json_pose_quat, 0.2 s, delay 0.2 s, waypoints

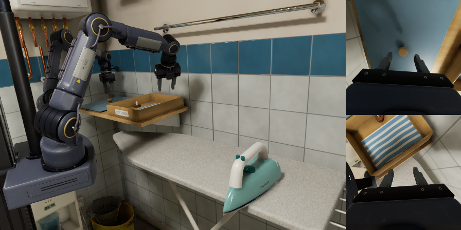R 556 -11 1161, 9 49 -87, 98 -18 0, 54. L 406 527 1091, 0 0 -100, 33 -94 0, 61. Base. Camera 43 -1079 1354, 43 86 -27, 88 -47 -8
{"right": {"position": [0.556, -0.011, 1.161], "rotation": [0.165, -0.743, -0.617, -0.198], "gripper": 0.054}, "left": {"position": [0.406, 0.527, 1.091], "rotation": [0.001, 0.986, 0.168, 0.001], "gripper": 0.061}, "base": [0.000, 0.000, 0.000]}

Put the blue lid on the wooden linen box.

{"right": {"position": [0.557, -0.010, 1.161], "rotation": [0.166, -0.740, -0.621, -0.198]}, "left": {"position": [0.405, 0.527, 1.079], "rotation": [0.001, 0.986, 0.168, 0.004]}}
